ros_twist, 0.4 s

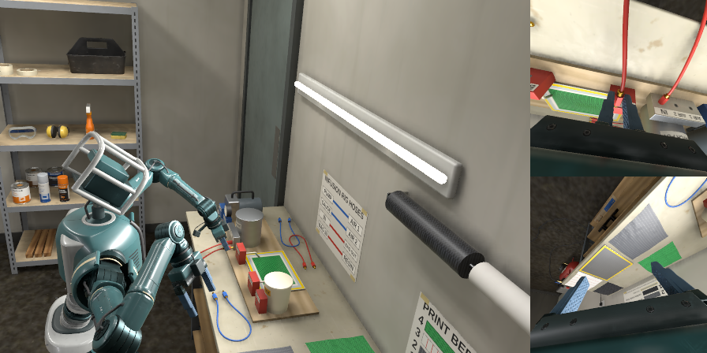R 306 -344 326, 39 -27 -88, 56 83 0, 110. L 506 263 105, 42 2 -91, -1 100 2, 15. Base. Camera 133 -1362 1137, 28 88 -39, 96 -28 7

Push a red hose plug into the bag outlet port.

right_twist: {linear: {x: 0.000, y: 0.000, z: 0.000}, angular: {x: 0.00, y: 0.00, z: 0.00}}
right_gripper: {position: 0.110}
left_twist: {linear: {x: 0.010, y: 0.012, z: -0.110}, angular: {x: -0.01, y: 0.00, z: 0.01}}
left_gripper: {position: 0.000}
cmd_vel: {linear: {x: 0.000, y: 0.000}, angular: {z: 0.000}}
